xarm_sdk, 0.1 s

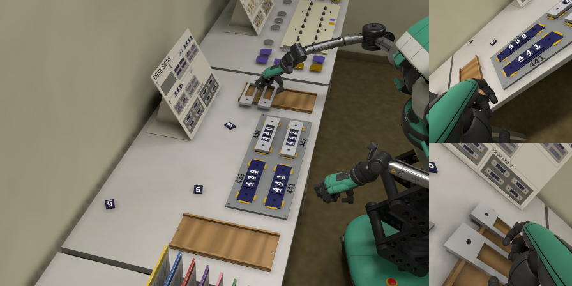R 593 -412 820, -1 0 -100, 97 -24 -1, 37, tips 15 11 113, 15 83 114, 6 44 74, -10 40 66, -21 39 60. L 433 320 891, 0 -1 -100, -97 24 0, 30, tips 16 -16 107, 16 -78 108, 6 -43 74, -10 -40 66, -21 -39 60. Base. Camera 755 1489 2023, 3 -79 -62, -100 -4 0
right.set_servo_cartesian([592.9, -411.6, 820.4, -179.7, 0.3, 76.0])
right.set_gripper_position(327)
right.move_thumb(15.2, 11.3, 112.8)
right.move_index(15.2, 82.7, 114.2)
right.move_middle(6.3, 43.7, 74.5)
right.move_ring(-9.8, 40.2, 66.1)
right.move_little(-21.5, 39.0, 59.6)
left.set_servo_cartesian([433.3, 320.4, 891.0, -179.9, -0.6, -103.9])
left.set_gripper_position(264)
left.move_thumb(15.8, -15.9, 106.9)
left.move_index(16.1, -77.9, 107.7)
left.move_middle(6.5, -43.4, 73.9)
left.move_ring(-9.5, -39.9, 65.7)
left.move_little(-21.4, -38.7, 59.7)
base.move(0.0, 0.0, 0.0)

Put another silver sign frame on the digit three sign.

right.set_servo_cartesian([592.3, -429.6, 816.0, -179.8, 0.4, 75.9])
right.set_gripper_position(325)
right.move_middle(6.3, 43.5, 74.3)
right.move_ring(-9.8, 40.2, 65.8)
right.move_little(-21.1, 38.4, 59.6)
left.set_servo_cartesian([433.4, 320.6, 890.6, -179.9, -0.6, -103.9])
left.set_gripper_position(265)
left.move_thumb(15.8, -15.1, 107.1)
left.move_index(16.0, -78.1, 107.7)
left.move_middle(6.5, -43.9, 73.6)
left.move_ring(-9.6, -40.4, 65.4)
left.move_little(-20.8, -38.8, 59.0)
